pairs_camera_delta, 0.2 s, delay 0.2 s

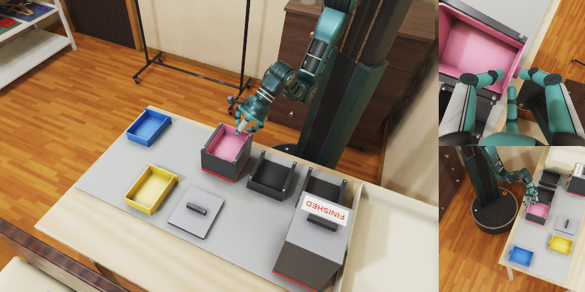R 80 -64 1080, -34 52 78, 51 -60 62, 33, tips 0 -25 152, 20 12 151, -22 13 152. Base. Camera 900, 1 -66 -76

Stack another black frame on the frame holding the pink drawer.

position x=+43 y=+2 z=-41 rotation rx=-5.6 ry=-10.6 rz=-4.0 grip=+4 thumb thumb_x=+0 thumb_y=-2 thumb_z=+0 index index_x=+3 index_y=+2 index_z=+2 middle middle_x=-2 middle_y=+1 middle_z=+1 | base forward=+0 left=+0 turn_left=+0.0
